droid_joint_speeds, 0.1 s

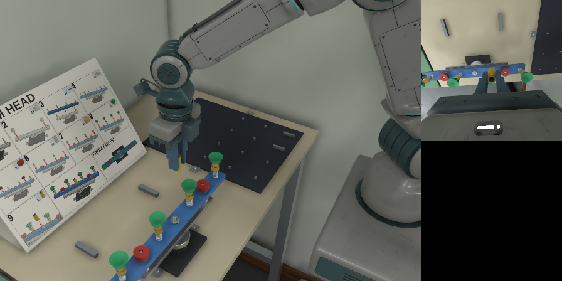R joints -46 23 -20 105 9 53 22, 478 234 193, 1 -1 -100, -1 -100 1, 16. Torso joints 566. Base. Camera 97 761 738, 40 -69 -60, -86 -51 2

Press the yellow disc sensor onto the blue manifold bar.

[-0.34, 0.15, 0.05, 0.00, 0.05, -0.14, 0.36, 1.00, -0.003, 0.000, 0.000, 0.00]
